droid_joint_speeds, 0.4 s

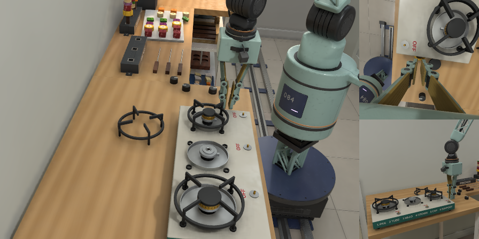R joints -4 25 127 -2 29 -43, 603 36 75, -1 -2 -100, 75 -66 1, 10. Torso joints 28. Base. Camera 1414 719 743, -54 -61 -59, -78 62 7

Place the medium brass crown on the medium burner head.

[-0.01, 0.13, 0.04, -0.02, -0.17, 0.05, 0.94, 0.000, 0.000, 0.000, 0.000]
